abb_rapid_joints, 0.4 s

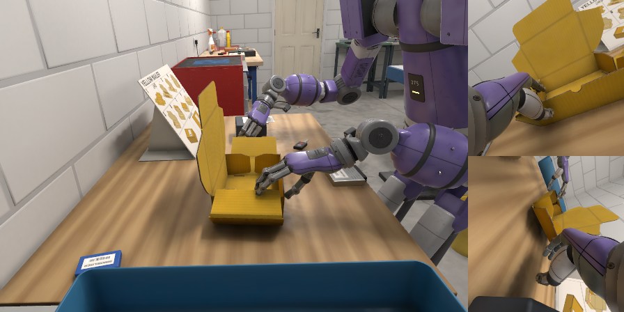R joints 9 34 9 113 70 -57 -84, 437 -266 841, 56 -5 -83, 29 95 14, 40, tips 15 19 124, 21 75 126, 4 74 125, -12 75 122. L joints 10 22 -15 128 4 -50 24, 437 125 858, 35 -17 -92, -92 12 -38, 56, tips 18 -38 125, 21 -104 125, 6 -112 124, -14 -114 120. Torso joints 456. Base. Camera 650 695 1210, -16 -90 -39, -98 19 -4
T_ROB_R: MoveAbsJ [9.1,34.2,9.4,113.4,69.9,-56.7,-84.3], vmax, fine, tool0;
T_ROB_R: g_MoveTo 39.8;
T_ROB_R: Set_thumb [15.3,19.5,124.2];
T_ROB_R: Set_index [20.7,74.5,125.7];
T_ROB_R: Set_middle [4.0,74.1,125.4];
T_ROB_R: Set_ring [-12.0,74.7,121.8];
T_ROB_L: MoveAbsJ [10.3,22.4,-15.4,128.3,3.9,-50.4,23.9], vmax, fine, tool0;
T_ROB_L: g_MoveTo 55.8;
T_ROB_L: Set_thumb [17.7,-37.6,124.8];
T_ROB_L: Set_index [20.8,-104.1,124.8];
T_ROB_L: Set_middle [6.4,-112.5,124.3];
T_ROB_L: Set_ring [-13.8,-113.6,119.8];
Set_torso [455.8];
Set_base [0.0,0.0,0.0];

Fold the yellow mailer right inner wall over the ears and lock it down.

T_ROB_R: MoveAbsJ [8.7,28.8,8.3,112.3,74.3,-50.5,-90.3], vmax, fine, tool0;
T_ROB_R: g_MoveTo 40.2;
T_ROB_R: Set_thumb [15.4,19.2,124.3];
T_ROB_R: Set_index [20.6,74.7,125.8];
T_ROB_R: Set_ring [-12.1,74.5,121.8];
T_ROB_L: MoveAbsJ [11.1,22.7,-15.7,127.4,5.4,-51.7,24.0], vmax, fine, tool0;
T_ROB_L: g_MoveTo 54.7;
T_ROB_L: Set_thumb [17.8,-37.8,124.8];
T_ROB_L: Set_index [20.9,-106.3,123.8];
T_ROB_L: Set_middle [5.4,-110.6,124.5];
T_ROB_L: Set_ring [-13.0,-102.1,123.7];
Set_base [0.0,-0.1,0.0];
